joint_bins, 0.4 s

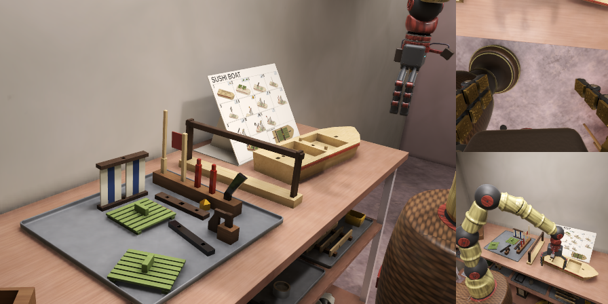R joints 60 1 25 104 0 50 -60, 270 -419 257, 0 0 -100, 0 -100 0, 132. Torso joints 249. Camera 133 919 562, 42 -84 -35, -88 -47 8

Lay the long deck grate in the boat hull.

125 125 126 129 128 133 131 255 128
